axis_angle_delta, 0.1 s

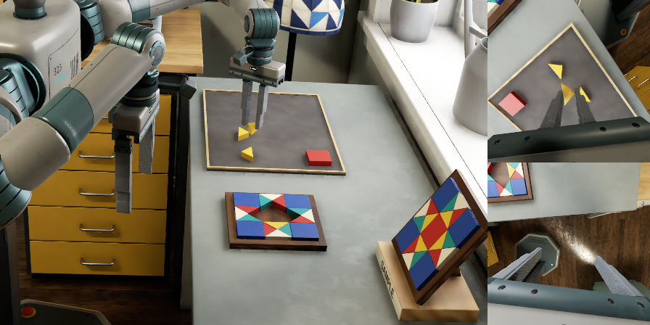R 381 -351 227, 0 0 -100, 0 -100 0, 128. L 508 282 74, 0 1 -100, -95 30 0, 26. Camera 706 -1547 967, -10 87 -48, 98 16 8

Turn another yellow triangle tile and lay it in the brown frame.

right rotation: 0.68 -0.73 -0.10 0.1
left position: 2.0 -6.4 0.3; rotation: -0.03 -0.02 -1.00 12.5; gripper: 2.2
